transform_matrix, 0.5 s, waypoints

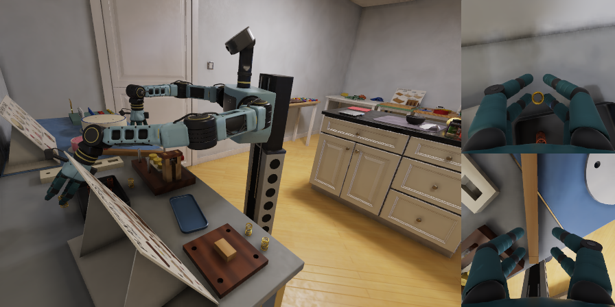R 534 -203 111, 0 0 -100, -26 -97 0, 41, tips 19 -29 131, 19 29 131, -19 29 131, -19 -29 131. L 735 298 88, 61 12 -79, 20 -98 0, 14, tips 19 15 131, 19 -15 131, -19 -17 132, -19 16 132. Base. Camera 425 983 494, -30 -88 -38, -95 29 7
right matrix: 0.966 -0.260 0.001 0.534 -0.260 -0.966 0.003 -0.203 0.000 -0.004 -1.000 0.111; gripper: 0.041; thumb: 0.019 -0.029 0.131; index: 0.019 0.029 0.131; middle: -0.019 0.029 0.131; ring: -0.019 -0.029 0.131
left matrix: 0.770 0.198 0.607 0.735 0.158 -0.980 0.119 0.298 0.619 0.004 -0.786 0.088; gripper: 0.014; thumb: 0.019 0.015 0.131; index: 0.019 -0.015 0.131; middle: -0.019 -0.017 0.132; ring: -0.019 0.016 0.132
base: 0.000 0.000 0.000

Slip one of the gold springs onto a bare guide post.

right matrix: 0.966 -0.260 0.001 0.534 -0.260 -0.966 0.004 -0.203 -0.001 -0.004 -1.000 0.111
left matrix: 0.770 0.197 0.607 0.735 0.157 -0.980 0.119 0.296 0.618 0.004 -0.786 0.093; gripper: 0.015; middle: -0.019 -0.013 0.130; ring: -0.019 0.014 0.131
